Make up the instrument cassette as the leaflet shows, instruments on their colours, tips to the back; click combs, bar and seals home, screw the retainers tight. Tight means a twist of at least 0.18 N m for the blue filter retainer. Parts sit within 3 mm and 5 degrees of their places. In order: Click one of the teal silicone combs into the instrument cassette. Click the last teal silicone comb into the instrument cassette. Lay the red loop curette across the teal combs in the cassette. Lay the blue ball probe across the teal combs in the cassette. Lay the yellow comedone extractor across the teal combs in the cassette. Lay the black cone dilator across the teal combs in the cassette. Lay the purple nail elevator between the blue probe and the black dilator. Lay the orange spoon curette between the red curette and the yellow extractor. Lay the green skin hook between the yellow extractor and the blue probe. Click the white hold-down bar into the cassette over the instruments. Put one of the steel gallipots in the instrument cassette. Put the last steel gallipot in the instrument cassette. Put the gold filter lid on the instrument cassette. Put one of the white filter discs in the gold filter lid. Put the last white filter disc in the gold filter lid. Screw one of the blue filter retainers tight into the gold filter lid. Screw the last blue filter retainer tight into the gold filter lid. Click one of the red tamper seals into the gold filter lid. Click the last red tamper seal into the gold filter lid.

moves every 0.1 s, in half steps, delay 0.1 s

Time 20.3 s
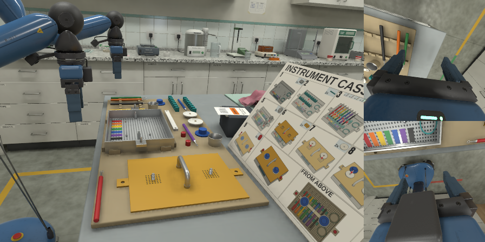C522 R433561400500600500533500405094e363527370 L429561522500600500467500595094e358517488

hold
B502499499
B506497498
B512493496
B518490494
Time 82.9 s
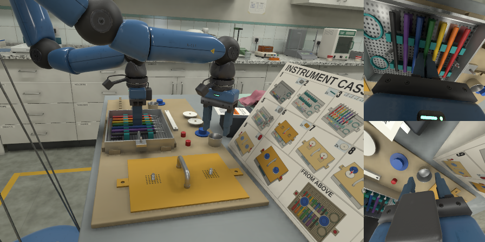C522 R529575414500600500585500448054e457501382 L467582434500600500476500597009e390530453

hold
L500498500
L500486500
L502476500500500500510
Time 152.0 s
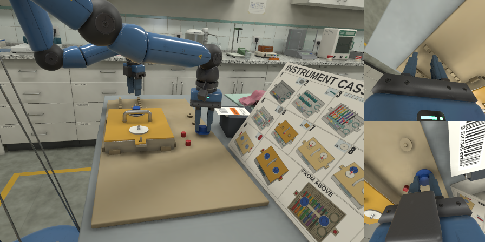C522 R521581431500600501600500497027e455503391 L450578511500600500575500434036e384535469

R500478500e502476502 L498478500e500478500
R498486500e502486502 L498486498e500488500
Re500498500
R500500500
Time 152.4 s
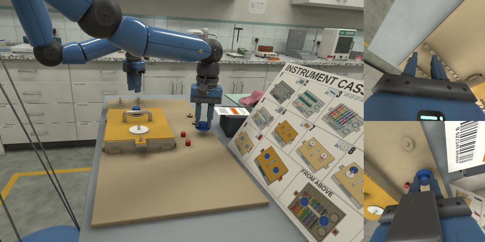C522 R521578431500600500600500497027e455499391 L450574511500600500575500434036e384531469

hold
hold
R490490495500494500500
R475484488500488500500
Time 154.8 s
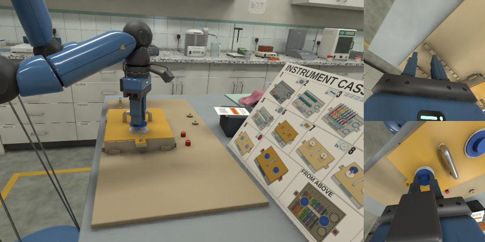C522 R472569410500600500506500600027e409531365 L450574511500600500575500434036e384531469

R500498500500434500500
hold
hold
R500500500500500500500
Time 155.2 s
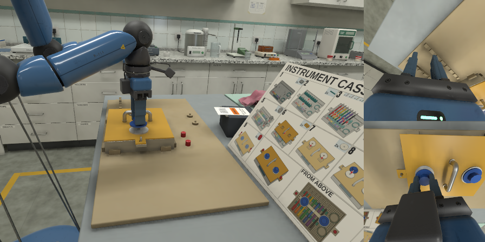C522 R472568410500600500458500591027e410531365 L450574511500600500575500434036e384531469

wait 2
R500502500
R502506500
R502514500
R500518500500506500500
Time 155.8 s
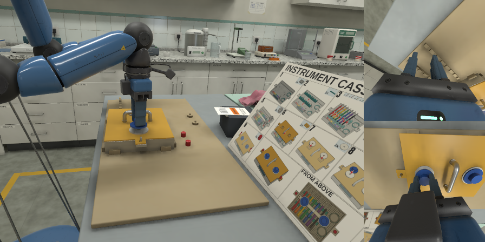C522 R472570410500600500458500591027e410531365 L450574511500600500575500434036e384531469

R500514500500540500500
R500506500500580498500
R500502500500600498500
R500502500500604500500
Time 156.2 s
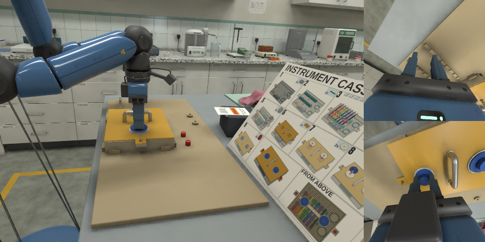C522 R472572410500600500497500600027e409531365 L450574511500600500575500434036e384531469

R500502500500604500500
R500502500500604500500
R500502500500606500500
R500502500500606500500
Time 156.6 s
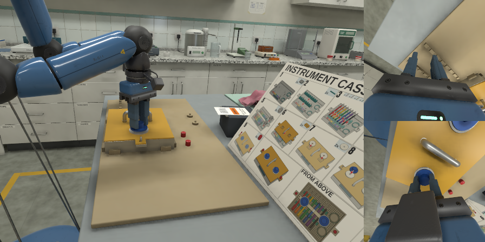C522 R472572410500600500568500573027e409531365 L450574511500600500575500434036e384531469

R500502500500604500500
R500502500502604500500
R500502500502604500500
R500502500500604500500
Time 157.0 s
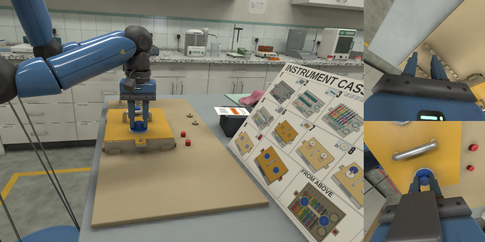C522 R472572410500600500600500503027e409531365 L450574511500600500575500434036e384531469

R500502500500604500500
R500502500500604500500
R500502500500606500500
R500502500500606500500
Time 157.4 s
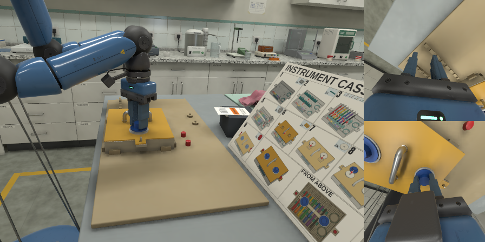C522 R472572410500600500573500431027e409531365 L450574511500600500575500434036e384531469

R500502500502604500500
R500502500502604500500
R500502500500604500500
R500502500500604500500
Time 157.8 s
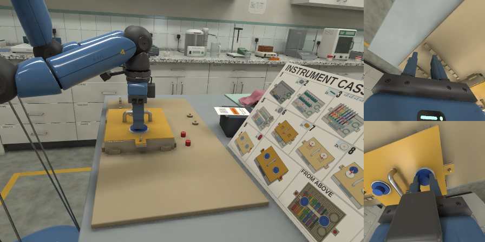C522 R472572410500600500502500400027e409531365 L450574511500600500575500434036e384531469

R500502500502604500500
R500502500502606500500
R500502500500606500500
R500502500500604500500
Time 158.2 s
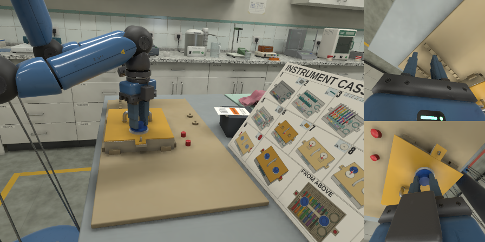C522 R472572410500600500430500428027e409531365 L450574511500600500575500434036e384531469

R500502500502604500500
R500502498502604500500
R500502498500604500500
R500502498500606500500
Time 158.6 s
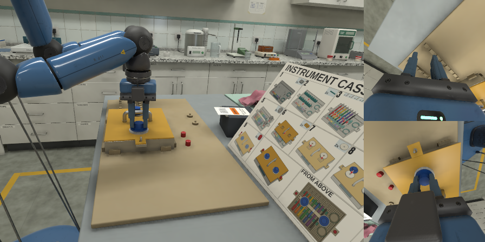C522 R472572410500600500400500498027e409531365 L450574511500600500575500434036e384531469

R498502498500606500500
R498502498500600500510
R498502500500564500508
hold
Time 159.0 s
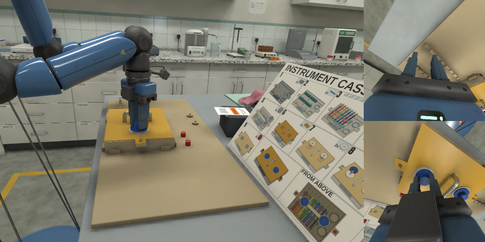C522 R472572410500600500425500566027e409531365 L450574511500600500575500434036e384531469

hold
R500500498500500500500
hold
hold
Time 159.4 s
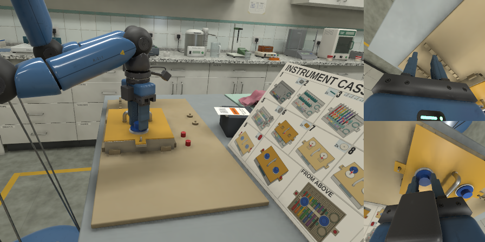C522 R472572410500600500428500569035e409531365 L450574511500600500575500434036e384531469

hold
R500500500500454500500
R500500500500408500500
R500498500500392500500
R500498500500390500500
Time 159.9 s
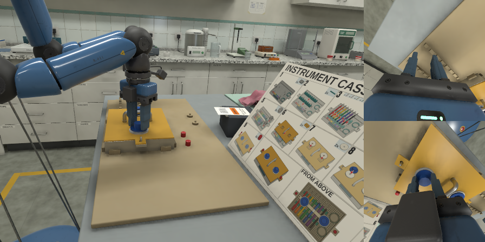C522 R472572410500600500409500541035e409531365 L450574511500600500575500434036e384531469

R500498500500390500500
R498500500500390500500
R500500500500390500500
R500500500500390500500
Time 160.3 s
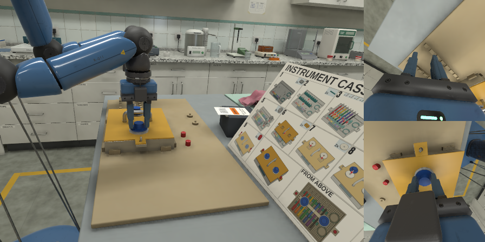C522 R472572410500600500408500460035e409531365 L450574511500600500575500434036e384531469

R500498500500392500500
R500498500500392500500
R500500500500390500500
R500500500500390500500
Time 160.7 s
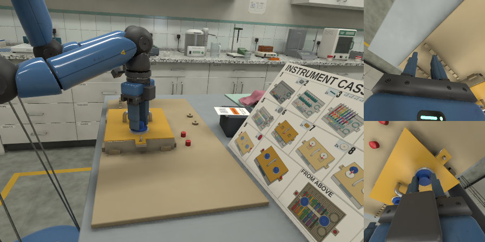C522 R472572410500600500468500405035e409531365 L450574511500600500575500434036e384531469

R500500500500390500500
R500498500500390500500
R498498500500390500500
R500500500500392500500
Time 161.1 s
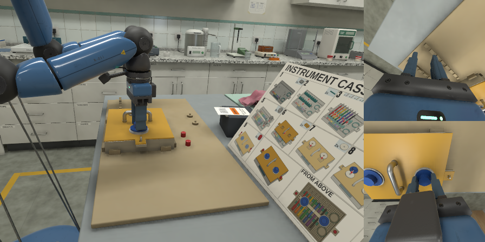C522 R472572410500600500549500413035e409531365 L450574511500600500575500434036e384531469

R500500500500392500500
R500498500500390500500
R500498500500390500500
R500500500500392498500
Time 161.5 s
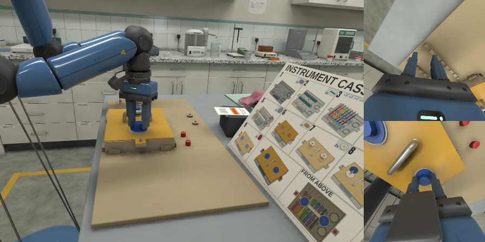C522 R472572410500600500597500478035e409531365 L450574511500600500575500434036e384531469

R500500500500390500500
R498500500500398500500
R500500500500438500500
R500500500500478500500
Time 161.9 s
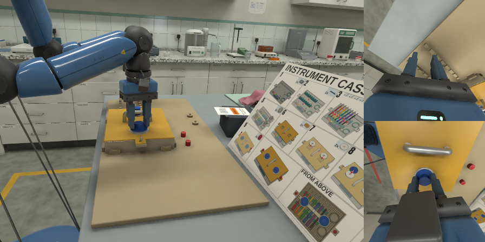C522 R472572410500600500583500555035e409531365 L450574511500600500575500434036e384531469

hold
R500498500500500500465
hold
hold
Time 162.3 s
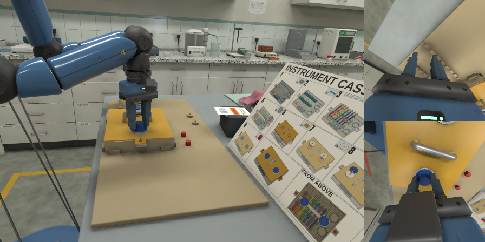C522 R472572410500600500578500563035e409531365 L450574511500600500575500434036e384531469

hold
R500500500500508500500
R500500500500546500500
R500500500500588500500
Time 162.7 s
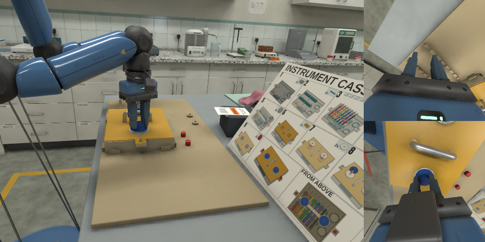C522 R472572410500600500579500561026e409531365 L450574511500600500575500434036e384531469

R500500500500606500500
R498500500500610500500
R498500500500610500500
R500500500500608500500
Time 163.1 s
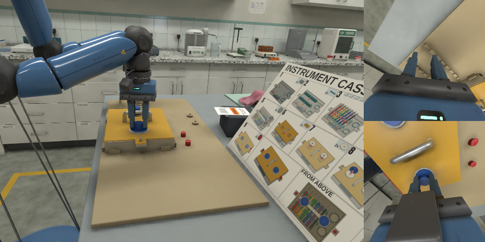C522 R472572410500600500600500492026e409531365 L450574511500600500575500434036e384531469

R500500500500610500500
R500500500500610500500
R500500500500610500500
R498500500500610500500
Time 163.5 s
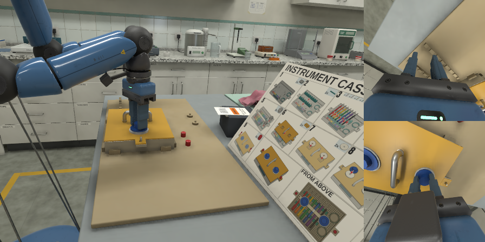C522 R472572410500600500561500421026e409531365 L450574511500600500575500434036e384531469

R498500500500608500500
R498500500500608500500
R498500500500610500500
R498500500500610500500
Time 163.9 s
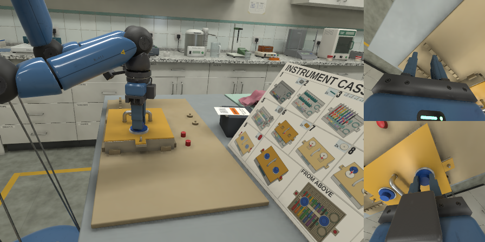C522 R472572410500600500483500401026e409531365 L450574511500600500575500434036e384531469

R500500500500610500500
R500500500500610500500
R500500500500610500500
R498500500500610500500
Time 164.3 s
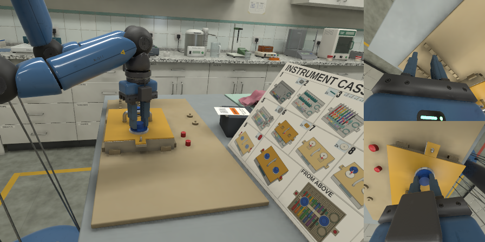C522 R472572410500600500415500447026e409531365 L450574511500600500575500434036e384531469

R498500500500610500500
R498500500500608500500
R500500500500608500500
R500500500500602500510
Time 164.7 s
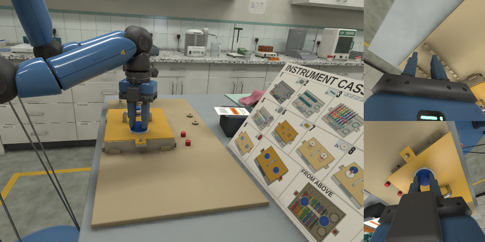C522 R472572410500600500404500527026e409531365 L450574511500600500575500434036e384531469

R500500500500564500509
R500500500500522500500
hold
hold
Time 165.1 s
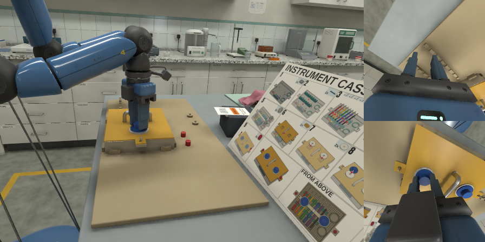C522 R472572410500600500428500570037e409531365 L450574511500600500575500434036e384531469

hold
hold
hold
R500500500500454500500
R500500500500408500500
